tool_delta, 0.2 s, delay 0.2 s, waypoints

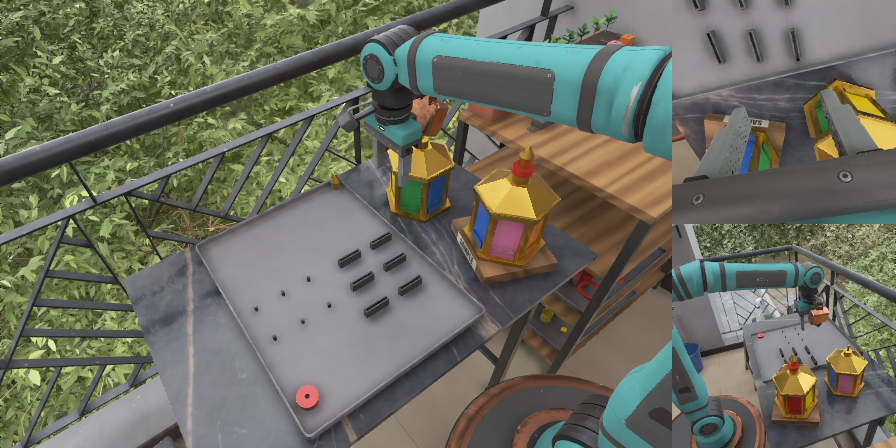R 70 522 663, 0 100 0, -55 0 84, 62. Camera 1479, -5 71 71, 100 8 0

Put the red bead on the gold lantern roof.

R602441538500500500500
